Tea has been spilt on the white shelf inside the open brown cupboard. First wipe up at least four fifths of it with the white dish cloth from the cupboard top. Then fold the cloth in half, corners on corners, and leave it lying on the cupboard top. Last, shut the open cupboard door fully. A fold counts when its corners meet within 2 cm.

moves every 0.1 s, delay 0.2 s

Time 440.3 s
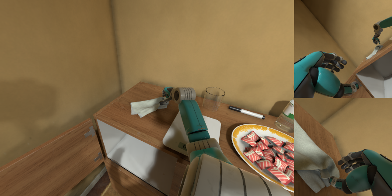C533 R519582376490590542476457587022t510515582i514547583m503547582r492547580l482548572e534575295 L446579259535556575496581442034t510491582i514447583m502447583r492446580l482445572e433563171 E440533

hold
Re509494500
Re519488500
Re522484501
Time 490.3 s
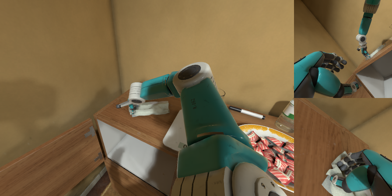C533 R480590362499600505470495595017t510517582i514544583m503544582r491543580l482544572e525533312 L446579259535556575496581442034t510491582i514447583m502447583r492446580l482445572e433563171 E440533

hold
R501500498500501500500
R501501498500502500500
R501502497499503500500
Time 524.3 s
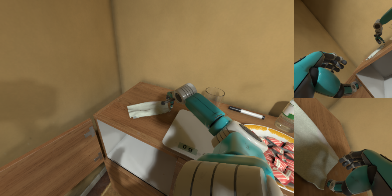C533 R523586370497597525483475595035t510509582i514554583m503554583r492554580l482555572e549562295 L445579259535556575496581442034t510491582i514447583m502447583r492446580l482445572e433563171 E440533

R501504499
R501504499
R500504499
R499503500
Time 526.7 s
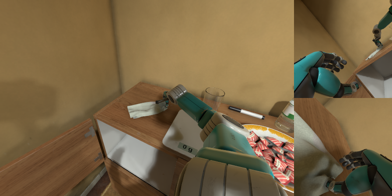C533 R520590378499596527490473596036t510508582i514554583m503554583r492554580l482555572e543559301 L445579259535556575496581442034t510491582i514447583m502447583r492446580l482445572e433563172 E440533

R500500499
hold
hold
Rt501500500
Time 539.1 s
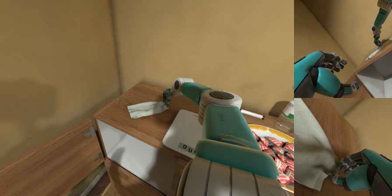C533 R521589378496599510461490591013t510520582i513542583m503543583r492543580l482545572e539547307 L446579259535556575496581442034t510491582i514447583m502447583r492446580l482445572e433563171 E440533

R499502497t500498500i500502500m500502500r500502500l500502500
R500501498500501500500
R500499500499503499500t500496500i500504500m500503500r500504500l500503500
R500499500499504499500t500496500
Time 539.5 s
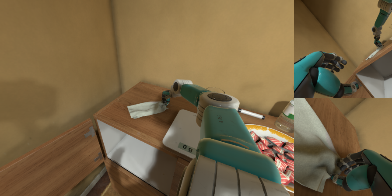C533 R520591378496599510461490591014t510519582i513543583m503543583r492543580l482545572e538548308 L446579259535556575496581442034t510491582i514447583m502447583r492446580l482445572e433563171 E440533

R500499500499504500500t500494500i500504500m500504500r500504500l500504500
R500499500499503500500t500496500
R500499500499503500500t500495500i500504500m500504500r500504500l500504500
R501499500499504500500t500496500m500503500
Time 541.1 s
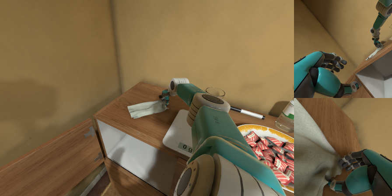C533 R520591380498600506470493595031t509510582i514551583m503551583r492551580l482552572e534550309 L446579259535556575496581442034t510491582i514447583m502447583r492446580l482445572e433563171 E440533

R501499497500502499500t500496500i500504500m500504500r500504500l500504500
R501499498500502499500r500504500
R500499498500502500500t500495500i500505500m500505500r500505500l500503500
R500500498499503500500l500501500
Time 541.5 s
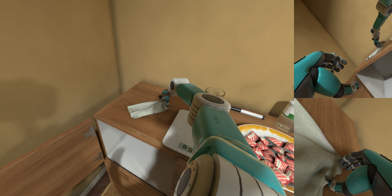C533 R520591380499600506472494596034t509509582i514552583m503553583r492553580l482555572e534550309 L446579259535556575496581442034t510491582i514447583m502447583r492446580l482445572e433563171 E440533

Rt501496500i500505500m500504500r500504500l500503499
R501499498500502500500m500503500l500503499
R501499498500503500500t501496500i500505500m500504500r500504500l500504499
Rt500496500l500503499
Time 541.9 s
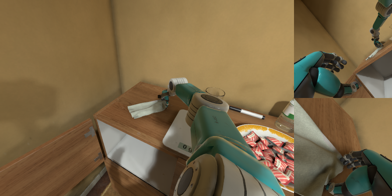C533 R520591381499600505475495597043t509504582i514557583m503558583r492558580l482558572e533550309 L446579259535556575496581442034t510491582i514447583m502447583r492446580l482445572e433563171 E440533

R500499498499502500500l500502499
hold
hold
R501499497
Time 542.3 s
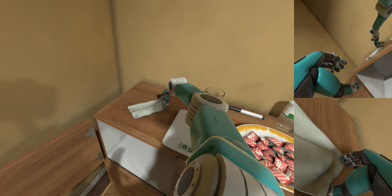C533 R520591381500600505478495597051t510500582i514561583m503561583r492562580l482562571e533550309 L446579259535556575496581442034t510491582i514447583m502447583r492446580l482445572e433563171 E440533

hold
hold
hold
R503495497502499501500
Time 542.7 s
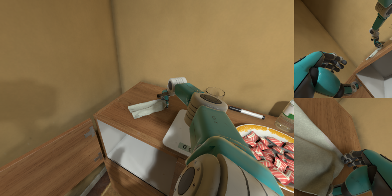C533 R520591381500600504478496598052t510500582i514562583m503562583r492562580l482560572e533550309 L446579259535556575496581442034t510491582i514447583m502447583r492446580l482445572e433563171 E440533

R504490497
R504487496503498500500
R503487496503497501500t500501500i500501500r500498500l499500500
R502488494503494502500i500499500r500500499l500502499e509474500
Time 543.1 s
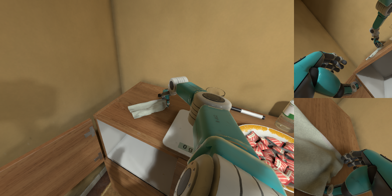C533 R521590381499600506478494597052t510500582i514562583m503562583r492562580l482560572e535548309 L446579259535556575496581442034t510491582i514447583m502447583r492446580l482445572e433563171 E440533

R504489493503495501500i500499500r500499500l500502499e503463500
R510491491503496500500t500502500i501500500m500499500
R512491489504495502500t500502500i500497500m500497500r500498500l499501500
R516491486504493503500t500502500i500500499m500499500
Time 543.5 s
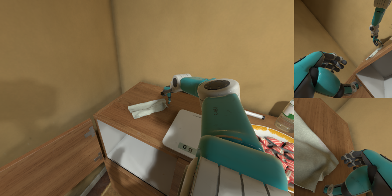C533 R522585380498599510471489595051t510500582i514562583m503562583r492561580l482560572e538538309 L445579259535556575496581442034t510491582i514447583m502447583r492446580l482445572e433563171 E440533

R518493485504492502500t500503500i500497500m500497500r500497500l499499500
R517494485504491501500i500501500m500499500l500499500
R516494485504490501500t500503500i500500501r500497500l500498500
R516494485504490502500i500499500e520506487
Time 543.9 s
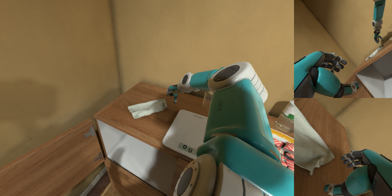C533 R527582375494599516462483591047t510503582i514560583m503560583r492559580l482560572e544530305 L446579259535556575496581442034t510491582i514447583m502447583r492446580l482445572e433563171 E440533

R515495486504491502500r500499500e519510488
R509497491
R503498496501498500500i500497500m500497500
Rt500502500i500501500m500499500
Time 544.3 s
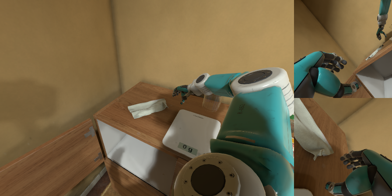C533 R534579370489597521451476584044t510505582i514559583m503559583r492556580l482558572e552531299 L445579259535556575496581442034t510491582i514447583m502447583r492446580l482445572e433563171 E440533

Rt500501500i500498500m500498500
R500499499t500502500i500499500m499500500
Rt500499500i500498500m500499500
R500499499
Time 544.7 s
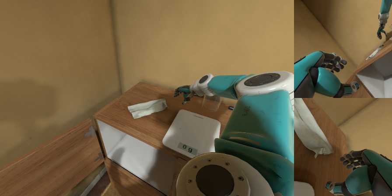C533 R534579369489597521449476583041t510506582i514558583m503557583r492556580l482558572e553532298 L445579259535556575496581442034t510491582i514447583m502447583r492446580l482445572e433563172 E440533

R500499500t500499500
hold
hold
hold
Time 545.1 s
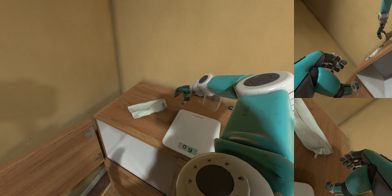C533 R534579369489597521449476583041t510506582i514556583m503556583r492556580l482558572e553532298 L445579259535556575496581442034t510491582i514447583m502447583r492446580l482445572e433563172 E440533

hold
Re502507499
hold
Re503511499
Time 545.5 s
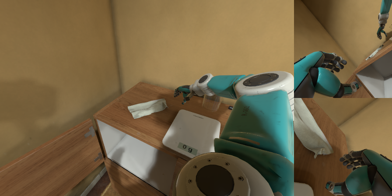C533 R534579370489597521449476583040t510506582i514556583m503556583r492556580l482558572e553532298 L445579259535556575496581442034t510491582i514447583m502447583r492446580l482445572e433563171 E440533

Re503512499
Re503514499
Re502513499
Re501514499 Le499500501
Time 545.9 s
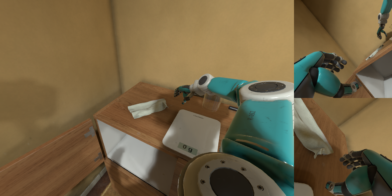C533 R534579370489597521449476583040t510506582i514556583m503556583r492556580l482558572e554536297 L445579259535556575496581442034t510491582i514447583m502447583r492446580l482445572e433563171 E440533

Re500514498
Re499515499
Re498516500
Re497517499
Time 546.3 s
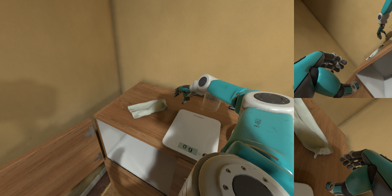C533 R534579370489597521449476583040t510506582i514556583m503556583r492556580l482558572e555542296 L445579259535556575496581442034t510491582i514447583m502447583r492446580l482445572e433563171 E440533

Re496517500
hold
hold
hold
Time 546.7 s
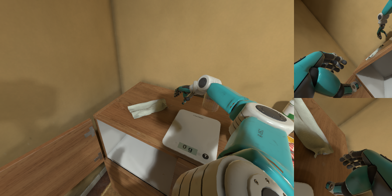C533 R534579370489597521449476583040t510506582i514556583m503556583r492556580l482558572e555549296 L445579259535556575496581442034t510491582i514447583m502447583r492446580l482445572e433563172 E440533

R481495493500503500500
R461491488500507501500e504495497
R452490485500508501500e501494500
R452492486500507501500e495493507
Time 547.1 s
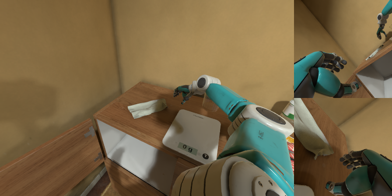C533 R531579369489597521451476584040t510506582i514556583m503556583r492556580l482558572e555549295 L445579259535556575496581442034t510491582i514447583m502447583r492446580l482445572e433563171 E440533

R452496486500506501500e490493512
R452499487500506501500e485495515
R452502487500505501500
R453504488500505500500
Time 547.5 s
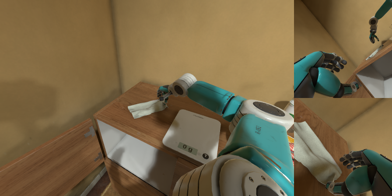C533 R511576364491597522460476588040t510506582i514556583m503556583r492556580l482558572e554546297 L445579259535556575496581442034t510491582i514447583m502447583r492446580l482445572e433563172 E440533

R453507488500504500500
R456507488500503501500
R472504492500502501500
R490501496
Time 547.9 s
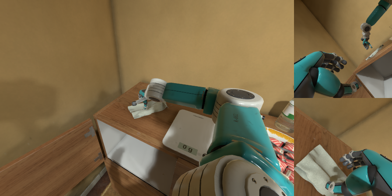C533 R490578359493597523466476591040t510506582i514556583m503556583r492556580l482558572e544543305 L445579259535556575496581442034t510491582i514447583m502447583r492446580l482445572e433563172 E440533

hold
hold
hold
hold
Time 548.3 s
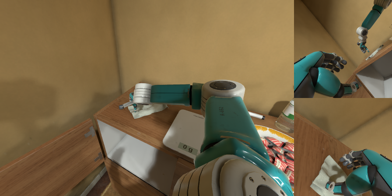C533 R483580357492597523468476591040t510506582i514556583m503556583r492556580l482558572e539540308 L446579259535556575496581442034t510491582i514447583m502447583r492446580l482445572e433563171 E440533

R483490492503496501500t500504500i500499500m500499500r500496500l500497500 L494501491501493496500
R465481484506492503500t501515498i500493499m500496499r500495500l500495500 L488502484502487492500
R457478480507491504500t500505500i500496500m500495500r500495500l500494500 L485503480502484491500
R456480481507491504500t500504500i500495500m500495500r500495500l500494500 L485502480502483491500
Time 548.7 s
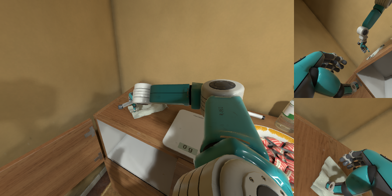C533 R480578356491597524466474590040t510506582i514556583m503556583r492556580l482557572e538540309 L445579258533555577500581442034t510491582i514447583m502447583r492446580l482445572e435564170 E440533

R456483481506490504500t499500501i500495501m500496501r500495500l500495500 L485502481502483491500
R457486480505490504500t500503500i500495500m500495500r500495500l500495500 L486503481502484491500
R457490478504490503500t500504500i500494500m500495500r500495500l500496500 L486503481502484491500
R457495477504489503500t500504500i500494500m500495500r500495500l500496500 L486502482502484490500
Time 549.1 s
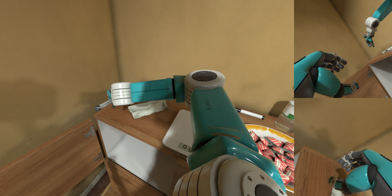C533 R461570349482593532455464582026t510514582i514550583m503550583r492549580l482549572e528535312 L438580250520549585525581447034t510491582i514447583m502447583r492446580l482445572e444567161 E440533

R457500475503488503500t500504500i500496500m500495500e465495500 L486502482502484490500
R457503475502488503500t500506499i500496499m500498500r500496500l500496500e462496497 L486502482502483491500
R457504475501488502500t502518493i500490496m500495498e462498495 L486502481502483491500
R457505475501488502500t500503500i500496500m500495500r500496500l500496500e462503493 L486502481501484491500
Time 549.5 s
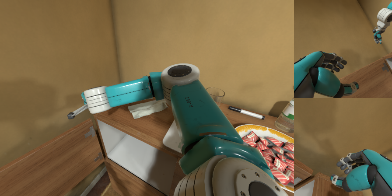C533 R442568340473590533445457572015t510519582i514543583m503544583r492543580l481545572e514533313 L431581243507545589548577458034t510491582i514447583m502447583r492446580l482445572e453570156 E440533

R457505474501488502500t499499502e462505491 L486502482501484491500
R460505476502489502500t499495502i500502501m500501501e463504488 L486502482502484491500
R475503484501493502500t501511496i499494498m500497499e477503492 L486502482502483491500
Rt500499500i500499500m500499500 L486502483502483491500
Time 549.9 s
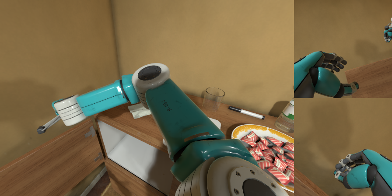C533 R423570330465589529434454560003t510526581i514538583m503539583r492539580l481540572e499533311 L424582235491543590566570473034t510491582i514447583m502447583r492446580l482445572e466574154 E440533

Rt500497501i500501501 L486502483502484491500
L486502483502484491500
Rt500498501i500501500 L486502482502484490500e519514526
L486502482502484490500e516513529
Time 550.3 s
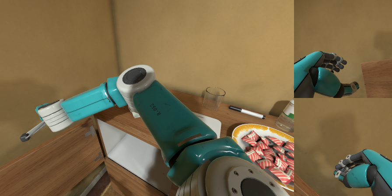C533 R416570326462588528432453556001t510526581i514537583m503538583r492538580l481540572e494533309 L417583228475543587579560493034t510491582i514447583m502447583r492446580l482445572e478581160 E440533

L485502483502483491500e511514532
L486502484502484492500e507513532
L492501490501490495500
L498500496
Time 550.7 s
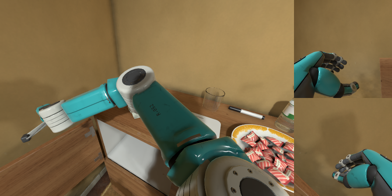C533 R416571326462588528432453556004t510524582i514538583m503538583r492538580l481540572e493533309 L410585220461546580586548514034t510491582i514447583m502447583r492446580l482445572e486588171 E440533

hold
hold
hold
hold
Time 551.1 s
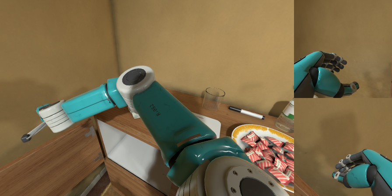C533 R416571326462588528432453556004t510524582i514538583m503538583r492538580l481540572e493533309 L407585218456547577587544522034t510491582i514447583m502447583r492446580l482445572e487589176 E440533

hold
L500499500
hold
hold
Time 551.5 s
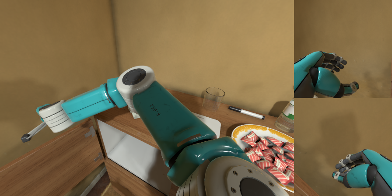C533 R416571326462588528432453556004t510524582i514538583m503538583r492538580l481540572e494533309 L407585218456547577587544522034t510491582i514447583m502447583r492446580l482445572e487589176 E440533

hold
R501502499e501513501 L501503499
R501510499e504538504 L500510499e498509500
R501519500e505556503 L500518499e497518500
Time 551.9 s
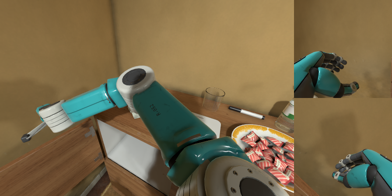C533 R416571326462588528432453556004t510524582i514538583m503538583r492538580l481540572e494533309 L407585218456547577587544522034t510491582i514447583m502447583r492446580l482445572e487590176 E440533

R501522500e503560500 L500522499e498522500
R501520500e501556497 L501521499500500500500e498521500
R501515499e499550494 L501516499e498520501
Re497539492 L501508499e498513501
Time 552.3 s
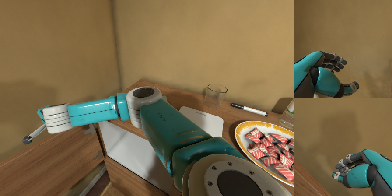C533 R421573325462588527431453555004t510524582i514538583m503538583r492538580l481540572e501547310 L413586217456547576587544523034t510491582i514447583m502447583r492446580l482445572e493589176 E440533

R501500500
R502498500e498507496
hold
hold
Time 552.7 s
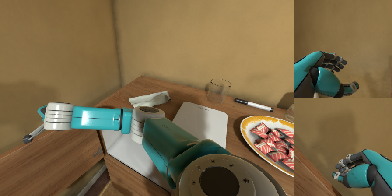C533 R421572325462588527431453555004t510524582i514538583m503538583r492538580l481540572e501558307 L413586216456547576587544523034t510491582i514447583m502447583r492446580l482445572e493590175 E440533

hold
Re499494502
Re500486505
Re500482506
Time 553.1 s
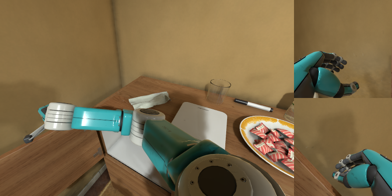C533 R421573325462588527431453555004t510524582i514538583m503538583r492538580l481540572e501559307 L413586217456547576587544523034t510491582i514447583m502447583r492446580l482445572e493590175 E440533

R501499499e498482505
Re498482504
Re497482503
Re496482502
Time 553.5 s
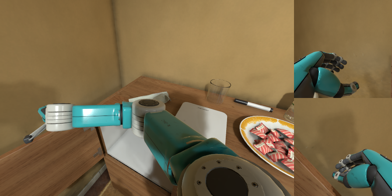C533 R421573325462588528431453555004t510524582i514538583m503538583r492538580l481540572e501553309 L413587217456547576587544523034t510491582i514447583m502447583r492446580l482445572e493590175 E440533

Re496485501
hold
R501500499
hold
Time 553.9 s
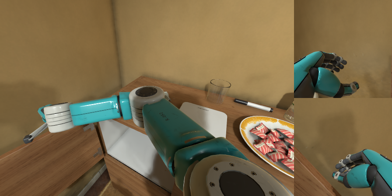C533 R421573325462588527431453555004t510524582i514538583m503538583r492538580l481540572e501546310 L413587217456547576587544523034t510491582i514447583m502447583r492446580l482445572e493590175 E440533

hold
hold
R486504509
R472509520
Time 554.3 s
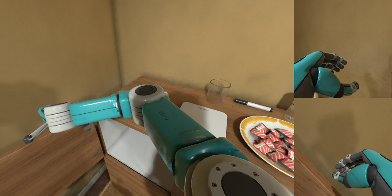C533 R421573325462588527431453555004t510524582i514538583m503538583r492538580l481540572e501545310 L413586217456547576587544523034t510491582i514447583m502447583r492446580l482445572e493590175 E440533

R470513521500500499500
R477515516
R486519510
R492522505
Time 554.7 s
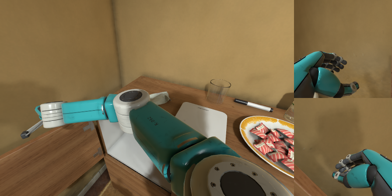C533 R412577332462589527431454555004t510524582i514538583m503538583r492538580l481540572e491547305 L413587217456547576587544523034t510491582i514447583m502447583r492446580l482445572e493590175 E440533

R496524502
R498523501
R501514499501500501500
R503504498
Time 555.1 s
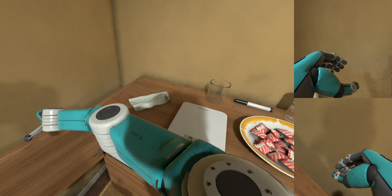C533 R407586335463589527430454555004t510524582i514538583m503538583r492538580l481540572e482552297 L413586216456547576587544523034t510491582i514447583m502447583r492446580l482445572e493590175 E440533

hold
hold
hold
hold
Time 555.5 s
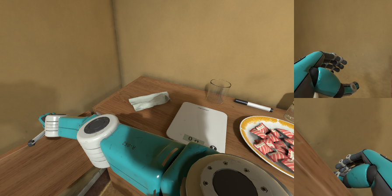C533 R406590335462588528431453554004t510524582i514538583m503538583r492538580l481540572e479554292 L413586217456547576587544523034t510491582i514447583m502447583r492446580l482445572e493590175 E440533

R507499494500500499500
R512499488e523497526
R515498483e524497524
R514499479e519499516
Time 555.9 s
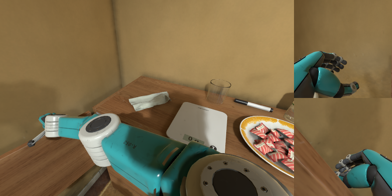C533 R407590335463588528430453555004t510524582i514538583m503538583r492538580l481540572e481554295 L413587217456547576587544523034t510491582i514447583m502447583r492446580l482445572e493590175 E440533

R513499477
R512499476
R513499477499502500500
R515499477499503500500
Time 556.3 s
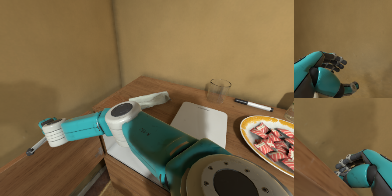C533 R412589327463588528431453555004t510524582i514538583m503538583r492538580l481540572e490553303 L413586216456547576587544523034t510491582i514447583m502447583r492446580l482445572e493590175 E440533

R518500478499504500500
R520500478498505501500
R521499480498507501500
R521499482499508501500e506501502
